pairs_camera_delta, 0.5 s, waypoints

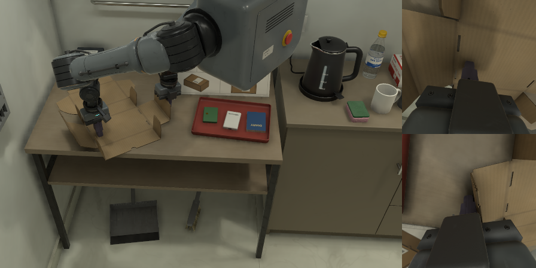R -140 -101 1845, -11 77 63, -85 26 -45, 0. L -389 -6 1735, 0 72 69, 86 -36 36, 0. Base. Camera 1202, 2 -73 -68

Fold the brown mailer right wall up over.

R: position x=-11 y=-17 z=-25 rotation rx=-0.8 ry=-1.3 rz=+1.4 | L: position x=+3 y=+5 z=+3 rotation rx=+0.1 ry=+0.2 rz=-0.1 grip=+1 | base forward=+0 left=+0 turn_left=+0.0
